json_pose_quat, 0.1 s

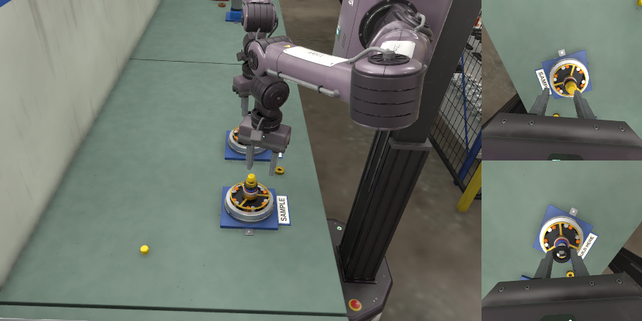R 356 -24 133, 0 0 -100, -85 -53 0, 33. L 327 269 160, 0 0 -100, 95 -33 0, 46. Base. Camera 377 1003 762, 0 -78 -62, -100 -4 5
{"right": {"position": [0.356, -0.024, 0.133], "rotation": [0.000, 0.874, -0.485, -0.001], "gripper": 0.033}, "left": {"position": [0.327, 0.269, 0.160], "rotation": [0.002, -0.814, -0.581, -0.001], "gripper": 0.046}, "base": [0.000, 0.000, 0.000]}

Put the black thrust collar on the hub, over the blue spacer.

{"right": {"position": [0.356, -0.025, 0.132], "gripper": 0.000}}
